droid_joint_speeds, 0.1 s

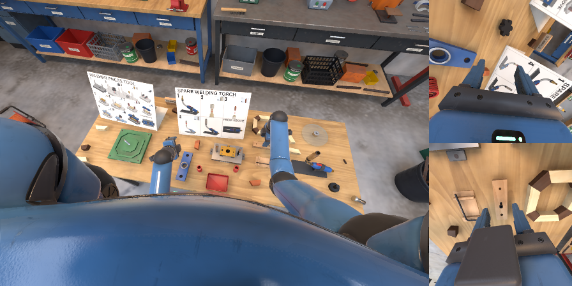R joints 0 20 69 0 -89 -96, 556 -211 87, 0 1 -100, 99 12 0, 50. L joints 11 -24 116 0 -52 -80, 422 282 137, 63 12 -77, 71 31 63, 65. Torso joints 838. Base. Camera 91 10 923, 43 7 -90, 17 -99 0

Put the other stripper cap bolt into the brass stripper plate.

[0.00, 0.06, -0.35, 0.00, 0.30, -0.01, 0.73, 0.00, 0.00, 0.00, 0.00, 0.00, 0.01, 0.31, 0.000, 0.000, 0.000, 0.00]
